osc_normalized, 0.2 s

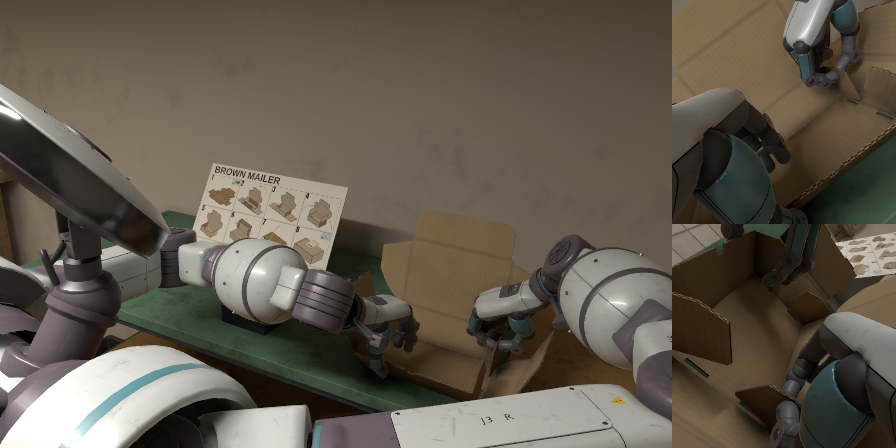R 827 -272 895, 28 3 -96, -9 100 0, 0, tips 24 46 132, 28 65 135, 9 56 79. L 680 -126 894, 31 -3 -95, -95 9 -31, 53, tips 21 -21 153, 30 -94 154, 6 -94 154. Base. Camera -108 -527 1470, 77 53 -34, 58 -82 3

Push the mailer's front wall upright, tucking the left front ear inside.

[0.000, 0.000, 0.000, 0.000, 0.000, 0.000, 1.00, 0.000, 0.000, 0.000, 0.000, 0.000, 0.000, 0.000, 0.000, 0.000, 0.100, 0.010, 0.030, 0.006, 0.131, -0.002, 0.20, 0.001, -0.007, -0.001, 0.000, 0.000, 0.000, 0.000, 0.000, 0.000, 0.000, 0.000, 0.000]
